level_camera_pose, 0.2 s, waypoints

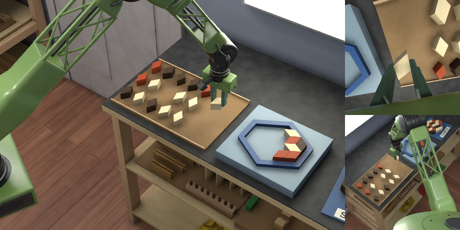R 110 1384 1448, 0 100 0, -81 0 59, 31. Base. Camera 1485, -3 70 71, 100 4 0
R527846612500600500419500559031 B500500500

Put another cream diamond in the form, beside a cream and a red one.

R534845606500600500430500571021
